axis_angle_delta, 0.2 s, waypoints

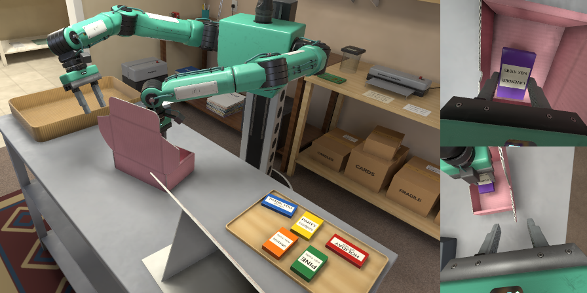R 764 -257 1038, 2 44 -90, 100 -3 0, 50. L 683 -80 893, 0 1 -100, 100 -4 0, 54. Base. Camera 1412 531 1528, -75 -38 -55, -49 87 6

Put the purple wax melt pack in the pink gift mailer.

right position: 0.0 0.1 0.0; rotation: -0.97 0.22 -0.03 0.1
left position: 0.1 0.1 -3.9; rotation: -0.68 -0.57 0.46 0.4; gripper: 5.1
base: 0.0 0.0 0.0
